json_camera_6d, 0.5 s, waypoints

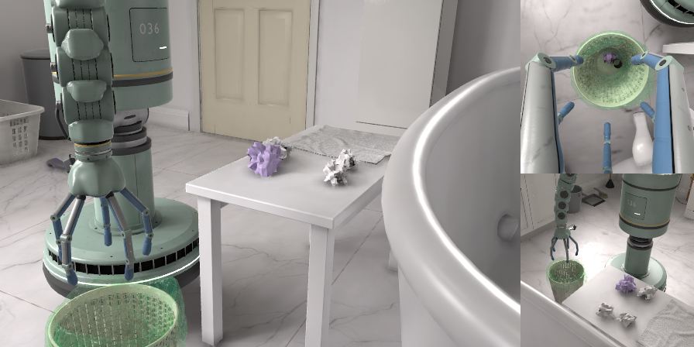R -286 157 919, -1 95 32, 99 4 -10, 141, tips 0 -77 191, 73 -24 192, 45 62 191, -45 62 191, -72 -24 192. Camera 856, 1 -95 -32
{"arm": {"position": [-0.286, 0.157, 0.919], "rotation": [0.113, -0.315, 0.942, 0.994, 0.044, -0.105], "gripper": 0.141, "thumb": [0.000, -0.077, 0.191], "index": [0.073, -0.024, 0.192], "middle": [0.045, 0.062, 0.191], "ring": [-0.045, 0.062, 0.191], "little": [-0.072, -0.024, 0.192]}}

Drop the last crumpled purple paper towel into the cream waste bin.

{"arm": {"position": [-0.251, 0.053, 0.914], "rotation": [-0.012, -0.325, 0.945, 1.000, 0.000, 0.012], "gripper": 0.151, "thumb": [0.000, -0.082, 0.191], "index": [0.078, -0.025, 0.192], "middle": [0.047, 0.065, 0.191], "ring": [-0.049, 0.066, 0.191], "little": [-0.078, -0.025, 0.192]}}
